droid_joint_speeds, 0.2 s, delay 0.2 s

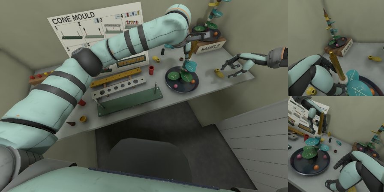R joints 36 85 -17 103 128 -67 23, 508 -313 129, -17 39 -90, 92 40 0, 20, tips 12 17 104, 13 62 105, 6 37 62. L joints 90 21 -54 87 74 -87 103, 562 -139 160, -7 -42 -91, -99 16 0, 21, tips 12 -16 105, 13 -62 105, 6 -36 61. Torso joints 171. Base. Camera 180 6 465, 45 8 -89, 12 -99 -3

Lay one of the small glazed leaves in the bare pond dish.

[1.05, -0.40, -0.63, -0.06, -0.79, -0.29, 1.27, 0.75, 0.000, 0.000, 0.000, 0.000, 0.000, 0.000, 0.000, 0.000, 0.000, 0.15, 0.57, 0.22, 0.49, 0.59, -0.42, 0.28, 0.74, 0.000, 0.000, 0.000, 0.000, 0.000, 0.000, 0.000, 0.000, 0.000, 0.000, 0.000, 0.000, 0.00]
